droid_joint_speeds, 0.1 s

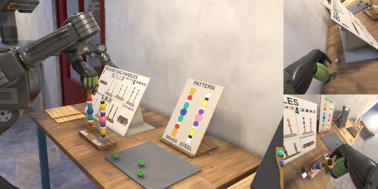R joints 118 -3 -98 114 95 -103 151, 325 34 217, -1 -1 -100, 78 -63 0, 20, tips 15 22 124, 15 72 125, 6 43 73, -10 40 66, -21 39 59. L joints 89 82 -95 71 126 -67 -60, 447 518 136, -5 -6 -100, -75 66 -1, 20, tips 15 -23 124, 15 -72 125, 6 -43 74, -10 -40 67, -22 -39 60. Torso joints 381. Base. Camera 365 -1178 547, 15 95 -27, 99 -16 2

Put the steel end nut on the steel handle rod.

[0.06, 0.02, 0.08, -0.04, 0.07, -0.05, -0.06, 0.79, 0.000, 0.000, 0.000, 0.000, 0.000, 0.000, 0.000, 0.000, 0.000, 0.000, 0.000, 0.000, 0.000, 0.000, 0.000, -0.03, -0.09, 0.00, -0.03, -0.04, 0.03, -0.06, 0.80, 0.000, 0.000, 0.000, 0.000, 0.000, 0.000, 0.000, 0.000, 0.000, 0.000, 0.000, 0.000, 0.000, 0.000, 0.000, 0.000, 0.000, 0.000, 0.00]
